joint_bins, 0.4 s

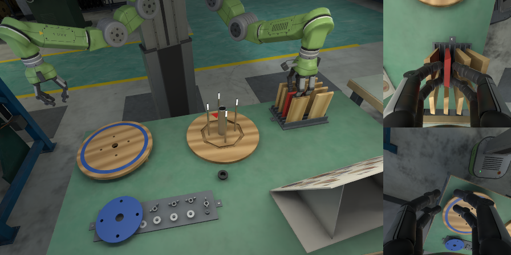R joints 75 -30 86 57 120 148 -51, 176 -557 211, 0 0 -100, -10 99 0, 24, tips 19 -20 147, 18 20 146, -18 20 147, -18 -20 146. L joints 13 15 29 66 125 142 96, 554 302 148, 0 0 -100, -96 28 0, 17, tips 18 17 146, 18 -16 147, -18 -16 147, -18 16 147. Torso joints 804. Base. Camera 1041 -330 660, -68 25 -68, 42 90 -9

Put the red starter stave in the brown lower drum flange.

128 128 128 128 128 128 128 49 128 128 128 128 128 128 128 128 128 128 128 128 128 128 128 128 129 127 129 28 128 126 128 128 131 128 128 131 128 128 125 128 128 128 128 128
